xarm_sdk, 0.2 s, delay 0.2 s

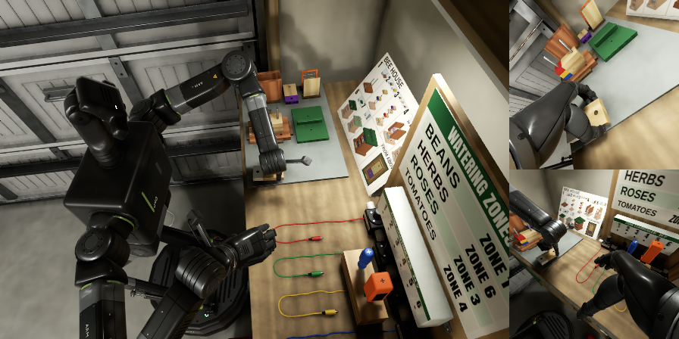R 368 -166 257, -19 46 -86, 92 39 0, 96, tips 15 -12 123, 21 106 124, 4 106 125, -13 107 122, -28 104 102. L 433 179 46, 0 0 -100, 7 -100 0, 50, tips 15 -14 124, 25 -79 125, 7 -79 125, -10 -41 57, -21 -40 52. Base. Camera 486 -492 1015, -12 57 -81, 99 7 -9
right.set_servo_cartesian([368.1, -166.3, 256.5, 179.8, -30.1, 113.1])
right.set_gripper_position(850)
right.move_thumb(15.0, -12.1, 123.1)
right.move_index(21.1, 105.7, 124.2)
right.move_middle(4.0, 106.3, 125.3)
right.move_ring(-12.5, 106.7, 121.6)
right.move_little(-28.1, 104.4, 102.2)
left.set_servo_cartesian([432.7, 179.5, 46.3, 180.0, 0.1, 4.3])
left.set_gripper_position(442)
left.move_thumb(14.6, -14.2, 124.2)
left.move_index(24.6, -78.7, 125.4)
left.move_middle(7.1, -79.4, 125.2)
left.move_ring(-9.6, -40.6, 57.4)
left.move_little(-21.2, -40.0, 52.3)
base.move(0.0, 0.0, 0.0)

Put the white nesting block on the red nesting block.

right.set_servo_cartesian([367.5, -166.4, 256.7, 179.8, -30.1, 113.1])
right.move_thumb(14.9, -12.0, 123.1)
left.set_servo_cartesian([430.6, 227.3, 125.3, 180.1, 0.1, 6.0])
left.set_gripper_position(311)
left.move_thumb(17.4, -47.9, 115.8)
left.move_index(22.6, -60.7, 121.8)
left.move_middle(6.2, -62.2, 120.3)
left.move_ring(-9.6, -41.5, 56.6)
left.move_little(-21.4, -41.4, 51.0)
base.move(-0.1, 0.1, 0.0)
